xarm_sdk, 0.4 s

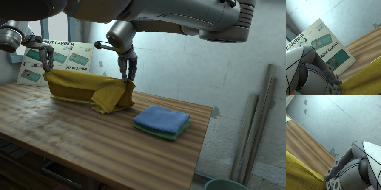R 674 -45 160, 20 4 -98, 96 20 21, 0, tips 17 41 134, 26 53 135, 5 53 136, -11 51 131. L 598 321 160, 21 5 -98, -96 -20 -21, 0, tips 17 -39 135, 25 -52 135, 7 -53 134, -11 -51 132. Camera -35 -429 344, 88 37 -30, 41 -91 8
right.set_servo_cartesian([674.3, -45.3, 159.9, 168.0, 0.1, 102.0])
right.set_gripper_position(0)
right.move_thumb(16.9, 40.8, 134.5)
right.move_index(26.5, 53.2, 135.5)
right.move_middle(4.9, 53.1, 135.7)
right.move_ring(-11.1, 50.9, 130.9)
left.set_servo_cartesian([598.1, 320.8, 160.0, -167.9, 0.1, -78.0])
left.set_gripper_position(0)
left.move_thumb(16.7, -39.4, 134.8)
left.move_index(25.1, -52.3, 135.1)
left.move_middle(6.6, -53.5, 134.3)
left.move_ring(-11.1, -51.4, 131.5)

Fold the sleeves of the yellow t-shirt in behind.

right.set_servo_cartesian([699.1, -39.6, 172.0, 166.1, -0.1, 102.1])
right.move_thumb(21.7, 77.4, 116.3)
right.move_index(18.4, 31.8, 124.3)
right.move_middle(5.2, 41.5, 129.4)
right.move_ring(-11.1, 50.8, 130.9)
left.set_servo_cartesian([622.7, 326.0, 172.3, -165.8, -0.1, -78.0])
left.move_thumb(21.6, -79.0, 115.0)
left.move_index(18.9, -31.8, 124.6)
left.move_middle(5.7, -44.4, 129.2)
left.move_ring(-11.1, -51.6, 131.4)
